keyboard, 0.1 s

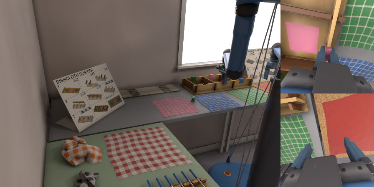R 1003 517 1605, 0 100 0, 92 0 38, 93. L 652 562 1607, 0 100 0, 32 0 -95, 15. Base. Camera 629, 0 38 93, 100 0 0

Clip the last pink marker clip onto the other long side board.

L> z15
